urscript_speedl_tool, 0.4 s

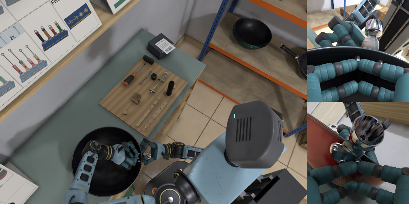R 15 1024 268, -93 -32 -15, 8 -60 80, 0, tips 19 -8 108, 19 7 108, -19 6 110, -19 -7 113. L 13 1028 249, 84 55 5, 19 -19 -96, 0, tips 19 7 110, 19 -8 110, -19 -7 109, -19 7 109. Base. Camera 1090, 8 88 46, 100 -9 0

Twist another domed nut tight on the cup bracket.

speedl(in_tool([0.000, 0.000, 0.000, 0.00, 0.00, 0.00]), a=5) # right
rq_move(255) # right
set_thumb([0.000, 0.000, 0.000]) # right
set_index([0.000, 0.000, 0.000]) # right
set_middle([0.000, 0.000, 0.000]) # right
set_ring([0.000, 0.000, 0.000]) # right
speedl(in_tool([0.016, -0.035, -0.005, 0.45, -0.17, 1.98]), a=5) # left
rq_move(255) # left
set_thumb([0.000, -0.008, -0.002]) # left
set_index([0.000, 0.008, -0.001]) # left
set_middle([0.000, 0.007, -0.002]) # left
set_ring([0.000, -0.008, -0.002]) # left
set_base([0.000, 0.000, 0.000])
